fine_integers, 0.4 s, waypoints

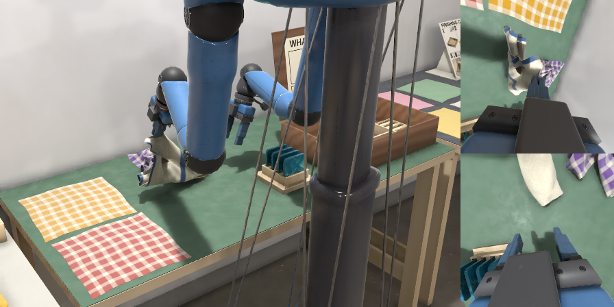R 474 -286 919, 8 36 -93, 97 -22 0, 66. L 540 -15 1010, 48 -11 -87, 85 -19 49, 2. Base. Camera -680 1035 1678, 60 -68 -42, -75 -66 -1
47433,-28569,91940,-22464,-17874,-4321,6565,54035,-1524,101014,21136,16858,4456,202,0,0,0

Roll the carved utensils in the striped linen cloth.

47425,-28560,91948,-22466,-17875,-4321,6565,53774,-2047,103034,21006,16736,4655,310,-18,5,1
